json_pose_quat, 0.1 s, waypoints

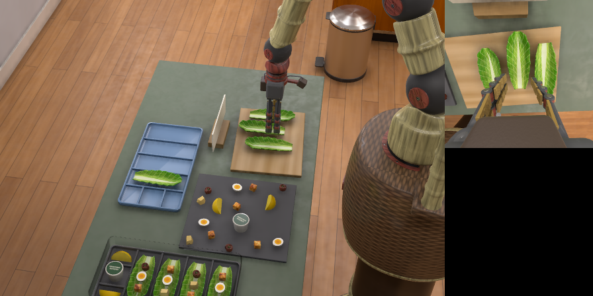R 485 -230 923, -1 0 -100, 20 -98 0, 59. Base. Camera 47 1314 2316, 27 -67 -69, -93 -37 -1
{"arm": {"position": [0.485, -0.230, 0.923], "rotation": [0.001, -0.995, -0.100, 0.005], "gripper": 0.059}, "base": [0.000, 0.000, 0.000]}

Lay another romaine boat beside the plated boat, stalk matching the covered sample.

{"arm": {"position": [0.485, -0.229, 0.915], "rotation": [0.000, -0.995, -0.100, 0.003]}, "base": [0.001, 0.001, 0.000]}
